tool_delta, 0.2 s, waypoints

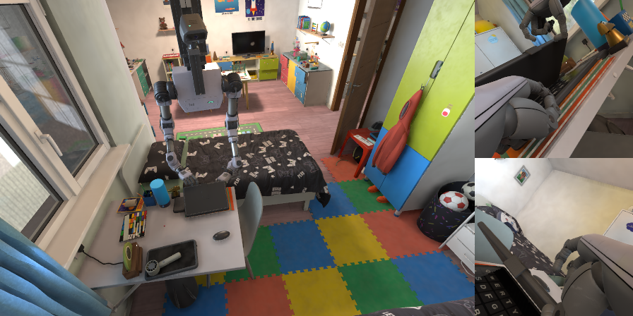R -347 1034 1047, 43 79 -44, 55 -62 -56, 29, tips 15 16 109, 24 76 109, 5 43 74, -11 40 67, -27 38 60. L -203 1174 1148, -29 84 -46, 45 54 71, 0, tips 32 -78 95, 26 -110 121, 5 -40 64, -11 -38 59, -27 -36 55. Base. Camera 1178, -3 61 79, 100 5 0

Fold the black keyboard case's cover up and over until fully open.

R496512495498500500498t500502500i500500500m500500500r500500500l500500500 L499504507t500500500i500500500m500500500r500501500l500500500 B500500500
